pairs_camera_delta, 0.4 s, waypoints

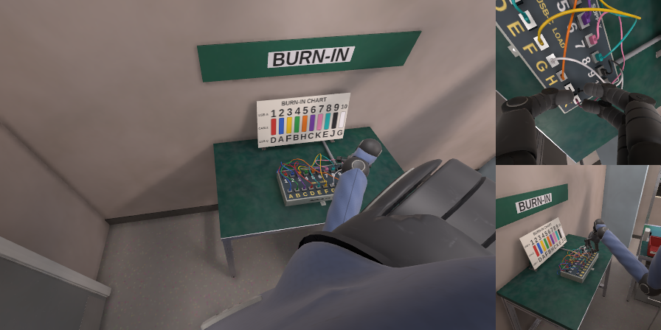R 466 50 1057, 10 41 91, 35 -87 36, 13, tips 0 -19 159, 15 17 160, -15 17 160. Base. Head -35 50. Camera 955, 0 -64 -77

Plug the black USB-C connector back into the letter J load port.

position x=+0 y=+2 z=+9 rotation rx=-2.0 ry=+4.6 rz=-1.2 grip=+1 thumb thumb_x=+0 thumb_y=+0 thumb_z=+0 index index_x=+0 index_y=+1 index_z=+0 middle middle_x=+0 middle_y=+0 middle_z=+0 | base forward=+0 left=+1 turn_left=+0.0 | head pan=+0.1 tilt=-0.1
